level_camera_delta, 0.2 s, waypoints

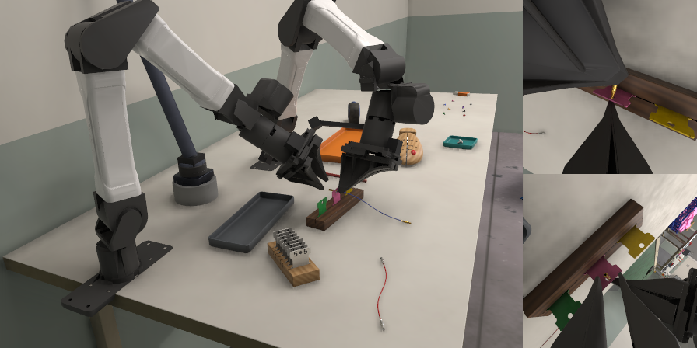R 97 349 824, 80 59 -10, 51 -58 64, 18. L 137 355 806, -30 90 -33, 53 44 73, 0. Camera 409, -3 37 93, 100 7 0

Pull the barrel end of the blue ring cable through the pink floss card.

R501500500500500500497
